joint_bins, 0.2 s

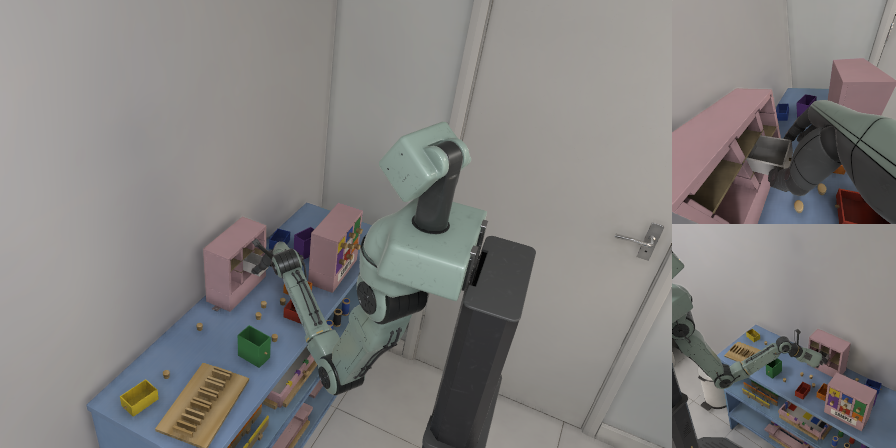R joints 38 15 101 -14 -64 71, 599 -423 147, 65 -6 -76, -9 -100 0, 28, tips 20 24 148, 20 89 150, 8 54 75, -14 51 67. Torso joints 666. Base. Camera -113 918 1375, 27 -77 -57, -92 -38 8

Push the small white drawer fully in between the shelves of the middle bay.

127 130 125 127 129 129 28 128 128 128 128 128 128 128 128 128 128 128 128 128 128 128 128
